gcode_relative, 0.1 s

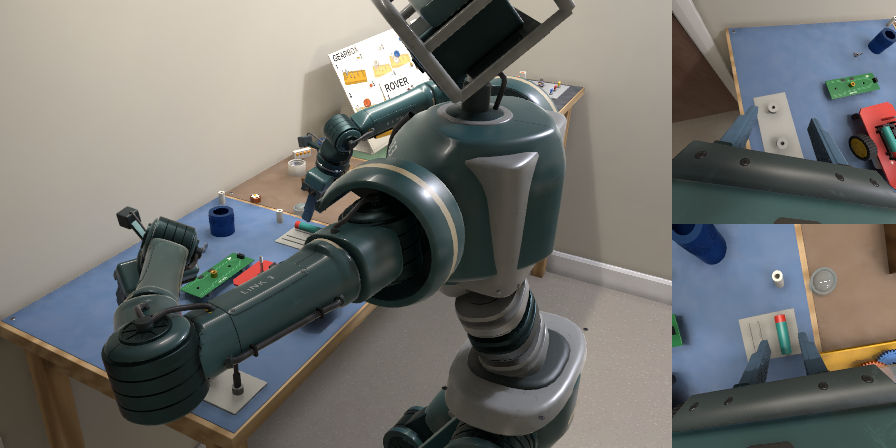R 470 -259 57, 35 0 -93, 2 -100 0, 40. L 452 249 134, 61 -27 -75, -42 -91 -1, 70. Base. Camera -287 881 745, 46 -75 -47, -85 -52 0

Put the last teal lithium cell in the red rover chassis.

T1 G91 G1 X4.4 Y0.6 Z-8.6 A0.0 B0.1 C-0.2 S39.7
